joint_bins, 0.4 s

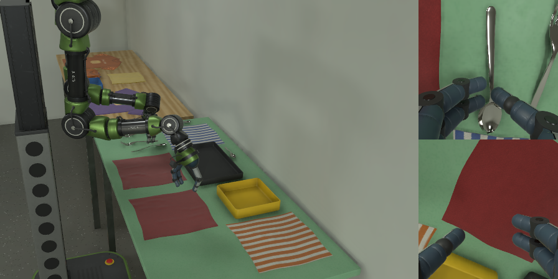R joints 26 -11 110 -20 -64 -148, 399 -418 153, 0 0 -100, -57 82 0, 53, tips 0 -35 145, 12 35 146, -12 35 146. L joints -14 -6 88 -39 -94 -73, 403 210 52, 0 1 -100, -3 100 1, 5, tips 0 12 145, 12 -10 146, -12 -10 146. Torso joints 845. Base. Camera -42 -1776 1014, 32 84 -43, 94 -35 3

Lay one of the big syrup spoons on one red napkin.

128 128 128 128 128 128 106 128 128 128 128 128 128 128 128 128 132 137 117 128 130 129 43 128 133 128 128 123 128 128 123 128 128 128 128 128
